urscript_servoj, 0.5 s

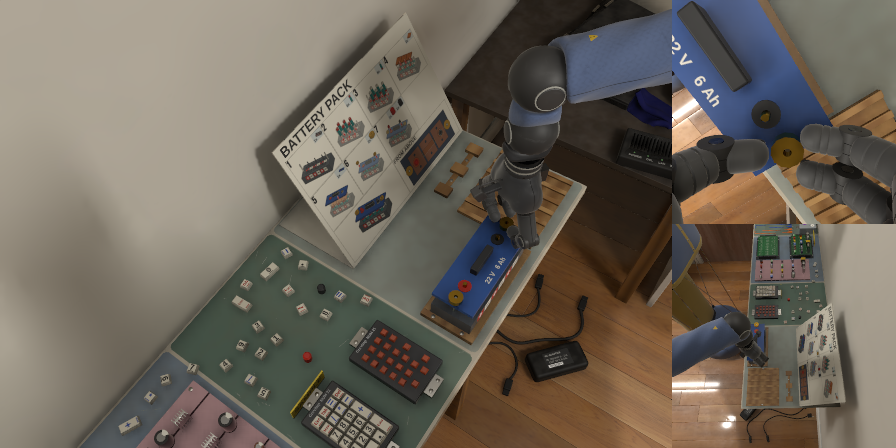R joints 97 62 -111 120 -75 -5 168, 616 -386 95, 0 0 -100, 93 -37 0, 21, tips 0 -23 158, 15 21 160, -15 21 160. Torso joints 758. Base. Camera 263 183 1092, 47 -28 -83, -62 -78 -9
servoj([1.6945, 1.0771, -1.9378, 2.0867, -1.3153, -0.0824, 2.9382])
rq_move(219)
set_thumb([0.000, -0.023, 0.158])
set_index([0.015, 0.021, 0.160])
set_middle([-0.015, 0.021, 0.160])
set_torso([0.758])
set_base([0.000, 0.000, 0.0000])

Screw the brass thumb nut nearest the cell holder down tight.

servoj([1.7120, 1.0760, -1.9597, 2.0874, -1.3036, -0.0789, 2.6509])
rq_move(216)
set_index([0.015, 0.022, 0.160])
set_middle([-0.015, 0.022, 0.160])
set_torso([0.759])
